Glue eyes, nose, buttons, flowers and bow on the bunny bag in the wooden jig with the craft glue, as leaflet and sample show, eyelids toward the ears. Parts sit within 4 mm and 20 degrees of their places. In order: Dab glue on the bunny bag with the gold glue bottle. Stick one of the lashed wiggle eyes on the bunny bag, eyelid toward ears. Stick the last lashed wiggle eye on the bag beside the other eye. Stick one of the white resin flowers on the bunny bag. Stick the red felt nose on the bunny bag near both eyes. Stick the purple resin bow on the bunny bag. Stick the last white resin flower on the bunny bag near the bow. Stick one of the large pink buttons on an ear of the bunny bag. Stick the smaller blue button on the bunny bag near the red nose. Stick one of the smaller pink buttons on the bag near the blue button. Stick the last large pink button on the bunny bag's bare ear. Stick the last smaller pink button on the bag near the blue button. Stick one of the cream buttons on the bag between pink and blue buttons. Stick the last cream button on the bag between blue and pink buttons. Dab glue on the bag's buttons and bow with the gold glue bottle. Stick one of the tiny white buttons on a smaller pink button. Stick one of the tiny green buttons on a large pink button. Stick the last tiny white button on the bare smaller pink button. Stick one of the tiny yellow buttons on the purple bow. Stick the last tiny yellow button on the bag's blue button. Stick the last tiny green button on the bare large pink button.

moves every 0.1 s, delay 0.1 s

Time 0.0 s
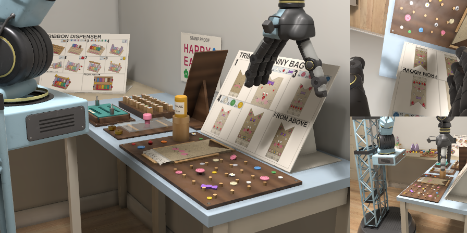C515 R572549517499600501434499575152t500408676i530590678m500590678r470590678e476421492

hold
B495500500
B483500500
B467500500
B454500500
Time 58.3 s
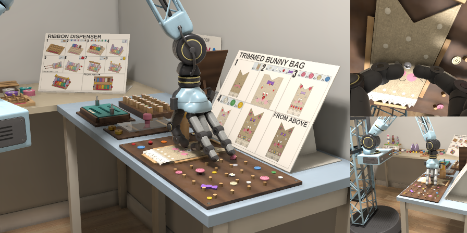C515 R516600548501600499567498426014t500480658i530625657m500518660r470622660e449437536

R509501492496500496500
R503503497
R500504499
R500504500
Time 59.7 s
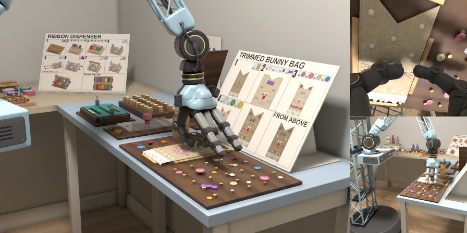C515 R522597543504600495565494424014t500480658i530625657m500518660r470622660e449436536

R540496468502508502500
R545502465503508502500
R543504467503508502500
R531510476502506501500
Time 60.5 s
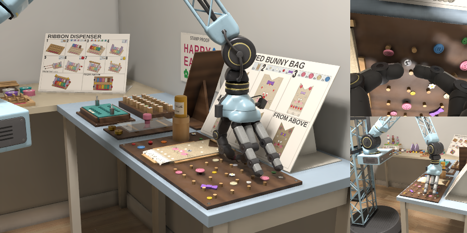C515 R544601526500600500553500415015t500480658i530625657m500518660r470622660e467445527

hold
hold
hold
R500504501
R501508501
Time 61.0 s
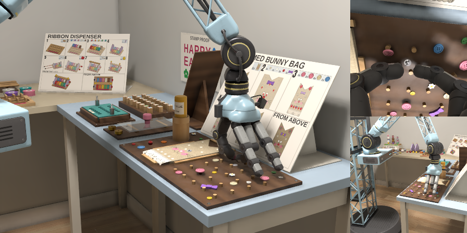C515 R544601526500600500553500415015t500480658i530625657m500518660r470622660e467446527

R501509501
R501507500
R500505500
R500503500
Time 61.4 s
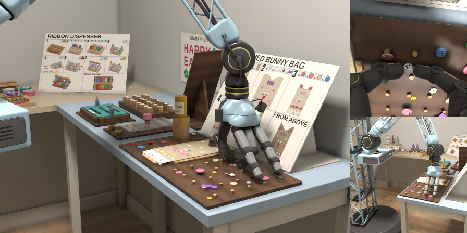C515 R544604527500600500553500415015t500480658i530625657m500518660r470622660e469448528

hold
R500501500
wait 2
Rt500503500m500496500r500503497
Rt500505500m500495500
Rm500495500
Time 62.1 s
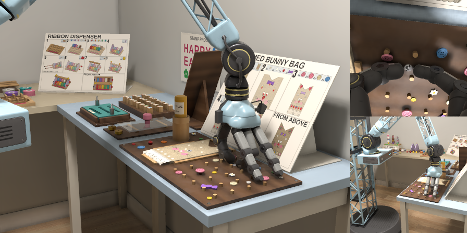C515 R544605527500600500553500415012t500481658i530625657m500516660r470621660e469448528

Rt500504500m500495500
Rt500499500m500499500
Ri500497502m500498499r500502498
Ri500496503r500501499
Rt500501500i500495504m500498499r500500499
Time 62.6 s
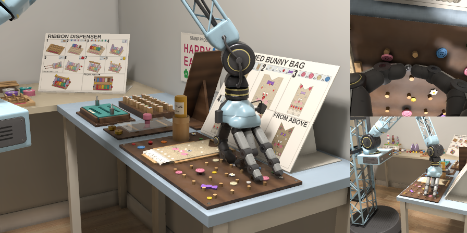C515 R544605527500600500553500415007t500483658i530623658m500513660r470620661e469448528

Ri500496504r500501499
hold
hold
Ri500499500r500502498
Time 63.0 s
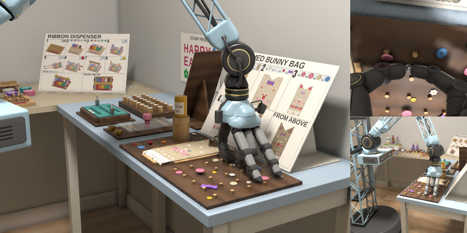C515 R544605527501600500553499415007t500483658i530620661m500513660r470618663e469448528

hold
hold
R500501500501500501500
hold
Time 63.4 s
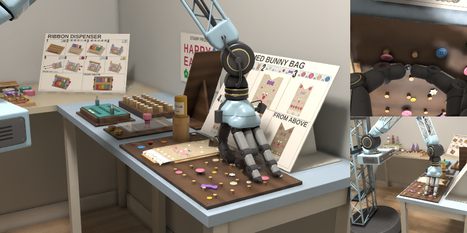C515 R544605527501600499553499415007t500483658i530617664m500513660r470616664e469448528

hold
hold
hold
hold
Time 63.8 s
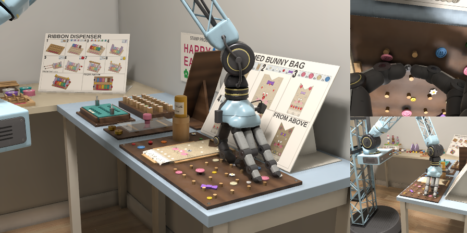C515 R545605527501600499553499415007t500483658i530617664m500513660r470616664e469448528

R499497500
R499491501501499501500
R496482502501496501500
R490475504500489501500
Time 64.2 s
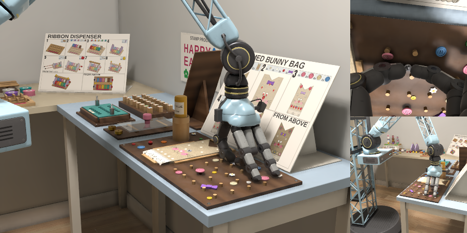C515 R544602527500600500554500416007t500483658i530614666m500513660r470615665e467445527

R474479510500475500500
R459489516500462500500
R452497519499455500500
R452499520499454500500
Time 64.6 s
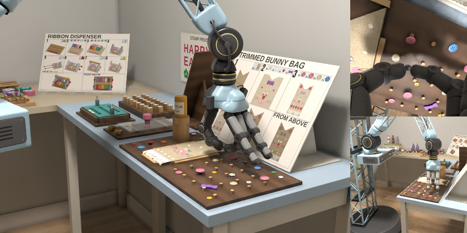C515 R532595532501600500583499445007t500483658i530614666m500513660r470615665e458435522

R452500520499454500500
R453500519500454500500
R458500521500454501500
R468500522500454501500
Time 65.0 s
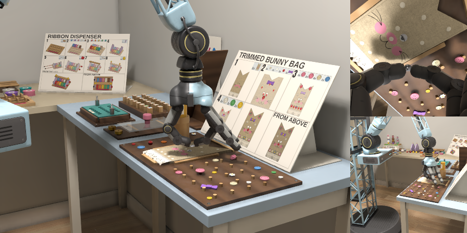C515 R512595540503600500599497510007t500483658i530614666m500513660r470615665e451428518

R486500525500454500500
R504501526501456500500
R517505525501463500500
R520510519500472501500
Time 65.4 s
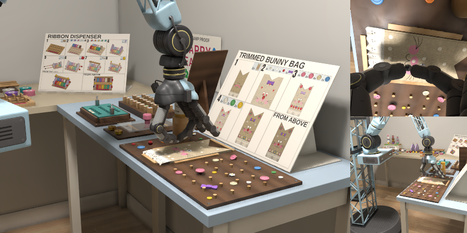C515 R508595550503600502573497569007t500483658i530614666m500513660r470615665e455430515

R513513511500485501500
R505513504501495500500
R501508500
hold
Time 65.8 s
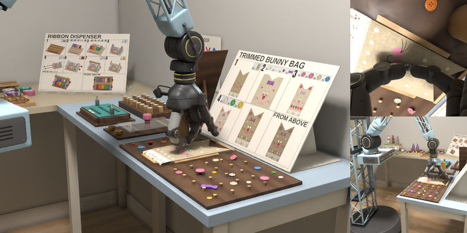C515 R513600554502600503557497582007t500483658i530614666m500513660r470615665e461434516

hold
hold
R500501499
R500502497
R500502497
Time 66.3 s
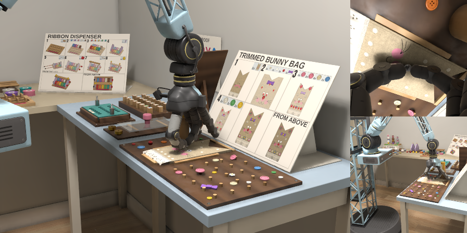C515 R513601554502600503558496581007t500483658i530614666m500513660r470615665e461435515

R500502499
R500503500
R500503500
R500502500
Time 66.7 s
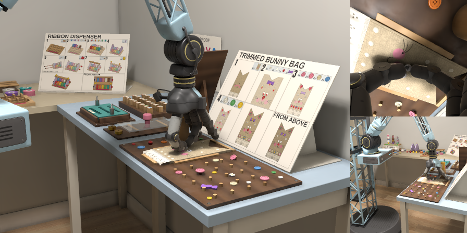C515 R513602553502600503558496581007t500483658i530614666m500513660r470615665e462435516

hold
hold
Ri500503498m500499500r500503498
R500499500t500500499i500501500m500499500r500501500
Rt500499500m500501500
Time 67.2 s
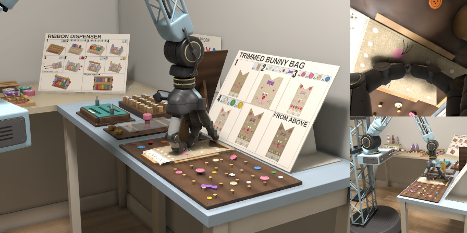C515 R513602553502600503558496581007t500483658i530614666m500513660r470616665e462435516

R500498500r500499501
R500496500t500497500i500503497m500504500r500503498
R501494501t500497500i500507495m500505500r500506495
R505495507501500499500i500508494m500504500r500506495
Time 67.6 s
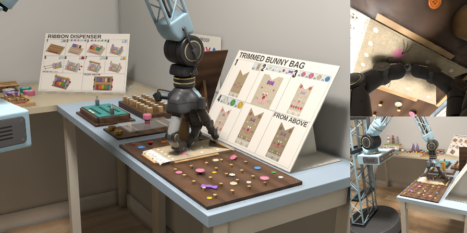C515 R513601553502600503558496581010t500482658i530615664m500515660r470616664e461434515

R509497512503500498500i500507494
R507501510r500505496
R503503504i500502498r500504496
R501505501i500505496
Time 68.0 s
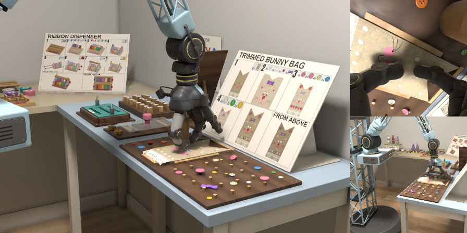C515 R515601557504600506558493581015t500480658i530620661m500518660r470622660e462435516

R500504500r500502498
Ri500504497
Rr500501499
R500501500
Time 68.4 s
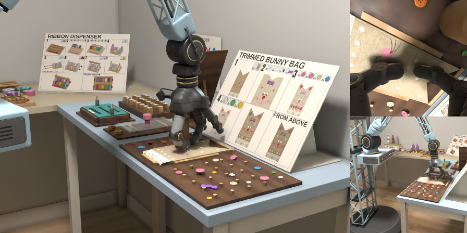C515 R515602557504600506558493581014t500480657i530625657m500518660r470624657e462436516

hold
hold
R500497500t500499501
R501492498500502500500
R504485492500510500500
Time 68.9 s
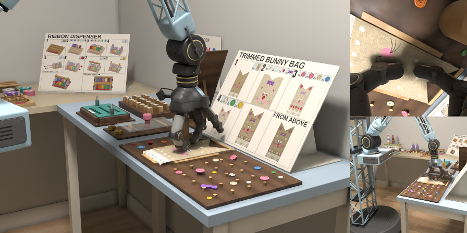C515 R515600557504600506559493581015t500480658i530624658m500518660r470624657e462435515

R508482483500520500500
R514487472500532500500
R518495463500543500500
R520499459499548501500
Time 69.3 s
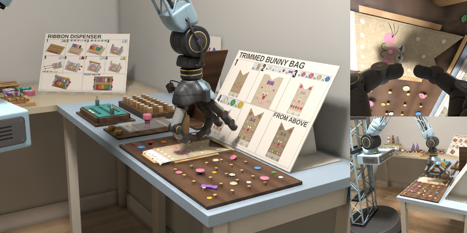C515 R521595546506600504588493548015t500480658i530624658m500518660r470624657e457432515

R520500458499548501500
R520500459499548500500
R521500458500548500500
R521500459500548500500
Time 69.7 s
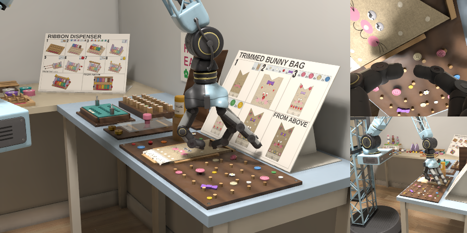C515 R529595529505600500598495479015t500480658i530624658m500518660r470624657e458433517

R521500458499548500500
R520501459499548500500
R519503461500546500500
R514511470500534500500
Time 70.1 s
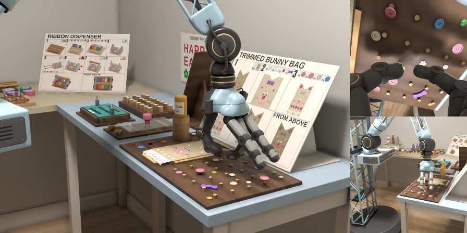C515 R538596512502600497561496421015t500480658i530624658m500518660r470624657e463438520

R509517483500520500500
R503513493499508499500
R501505497
hold
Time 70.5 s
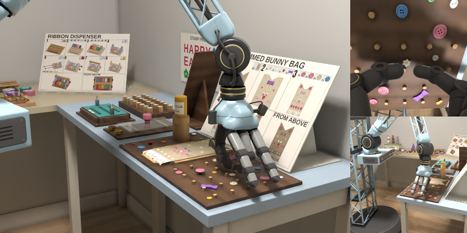C515 R540601507502600496545496411015t500480658i530624658m500518660r470625657e467442522

hold
R500502502
R500503504
R500505503
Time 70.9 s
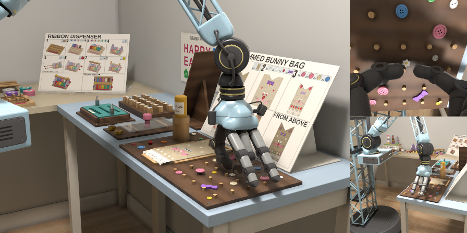C515 R540601508502600496545496411015t500480658i530624658m500518660r470625657e467442522

R500506501
R499507500
R500506500
R500505500
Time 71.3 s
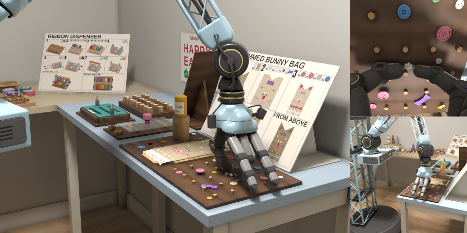C515 R540604508502600496545496411015t500480658i530624658m500518660r470625657e468444523

R500503500
R500502500
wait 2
Rt500501500m500498500
Rt500505500m500495500
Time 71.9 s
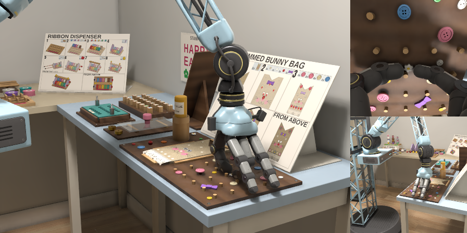C515 R540605508502600496546496411015t500480658i530624658m500518660r470625657e469444522

Rm500495500
Rm500495500
Rt500499500m500499499
Ri500499501m500497498r500497503
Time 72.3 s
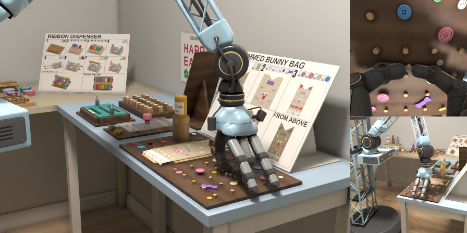C515 R540605508502600496545496411008t500483658i530624658m500515661r470625657e469444522

Ri500498502r500495504
Rt500501500i500497503r500494505
Rr500494505
hold
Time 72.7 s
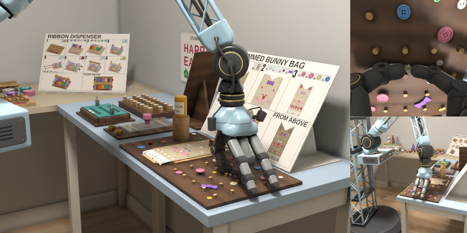C515 R540605508502600496545496411008t500482657i530621660m500514660r470619662e469444522

hold
R499496500
R499491501i500499501r500499501
R498481505
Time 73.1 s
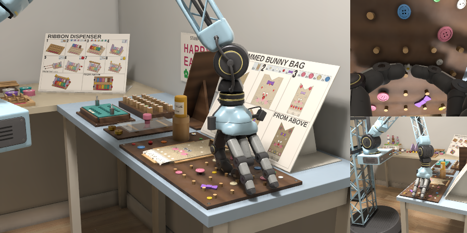C515 R540603508502600496545496411008t500482658i530621661m500514660r470617664e468443522

R496475512500499501500
R489480527501497501500
R483491540501496501500
R480498548501495501500
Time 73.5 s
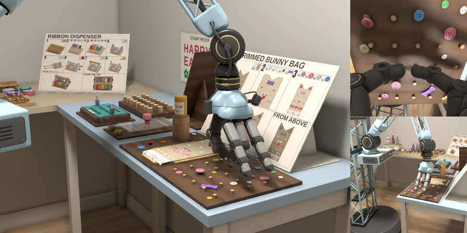C515 R536596518501600497549497413008t500482658i530620661m500514660r470616664e460438526

R480499550501495501500
R480500549502495501500
R480501547502496501500
R483505540501496501500
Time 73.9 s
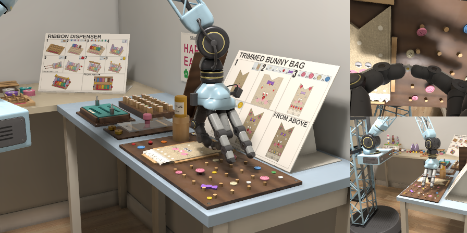C515 R527595539500600499554499416008t500482658i530620662m500514660r470616664e453437533

R488509531501497501500
R494513517
R498514505
R500509499
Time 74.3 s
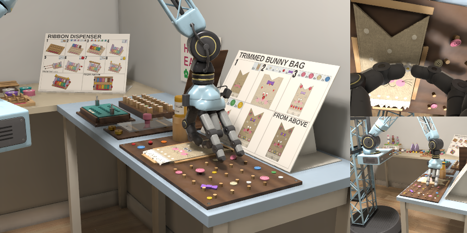C515 R524600547499600500557500418008t500482658i530620662m500514660r470616664e453440538

R500503499
hold
hold
R500502500
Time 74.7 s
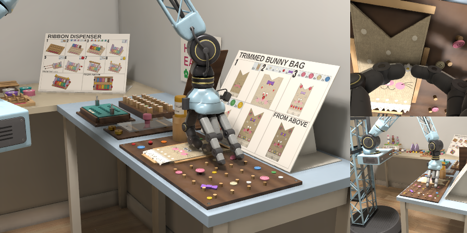C515 R524601547500600500557500418008t500482658i530620662m500514660r470616664e454441537

R499504500
R499504500
R500503500
hold
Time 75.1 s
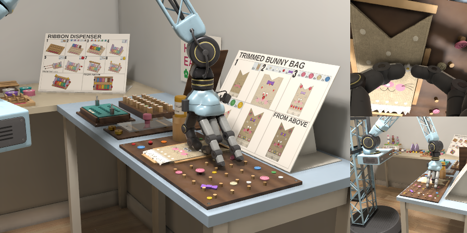C515 R523602547500600500557500418008t500482658i530620662m500514660r470616664e454441538

hold
R500501500
Rt500501499m500499500
R500500500
Rt500499500m500501500
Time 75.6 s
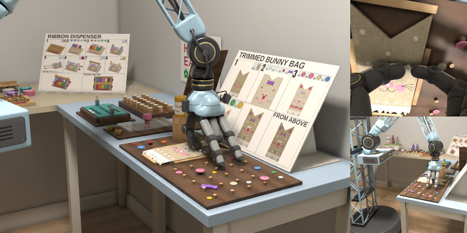C515 R524602547500600500557500418008t500482658i530620662m500514660r470616664e454441538

hold
R500499500t500498500m500502500
R500495500t500497500i500501499m500504500r500502498
R501491499499500499500i500503497r500505496
R505492493497500497500i500504496r500507494
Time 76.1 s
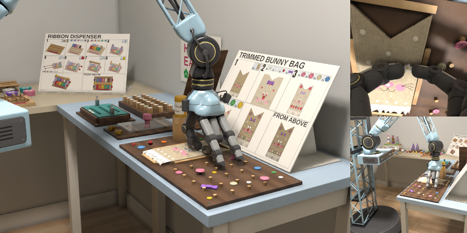C515 R524601547500600500557500417013t500480658i530619662m500516660r470616664e453440538

R509496488495499496500r500506495
R508500489496500497500r500504496
R504503496
R501505499
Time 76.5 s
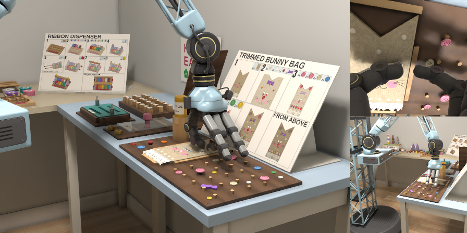C515 R526600543504600495557494418016t500479658i530619662m500518660r470623658e452441540

R500505500499500500500r500501499
hold
hold
hold
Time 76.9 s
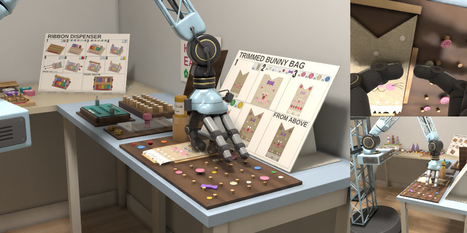C515 R526601543504600494557493418015t500479657i530619662m500518660r470624657e452442541

R500497500
R498492500500501500500
R492486503500505500500
R483484507501511500500
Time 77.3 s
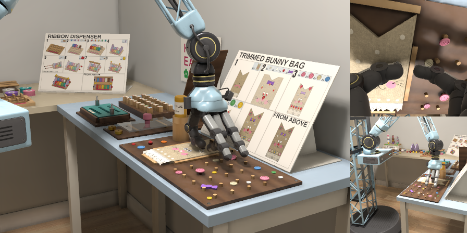C515 R525598544504600494554493416016t500479658i530619662m500518660r470624657e450440541

R470488513501520500500
R459495516501527500500
R454499519500530500500
R455500520501531500500
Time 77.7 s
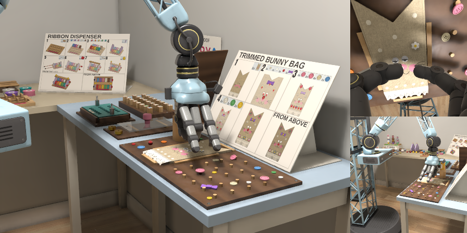C515 R510595550502600495521494402016t500479658i530619662m500518660r470624657e436436546

R456500522501531500500
R458500524501530500500r500501500e467498516
R462501530501529500500e468501517
R470502534501527500500
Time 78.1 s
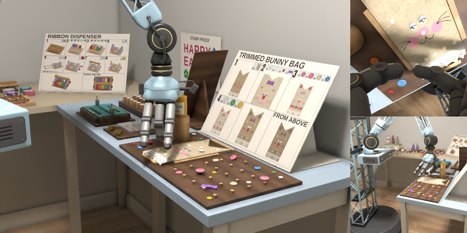C515 R492595561500600496477496403016t500479658i530619662m500518660r470625656e422435553

R479507529501520500500
R488510519500512500500
R496508508500505501500
hold
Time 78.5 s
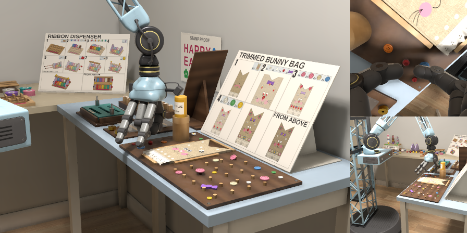C515 R486599569499600496457496410016t500479658i530619662m500518660r470625657e416439560

hold
hold
R499508500502502499500
R499514500504504498500
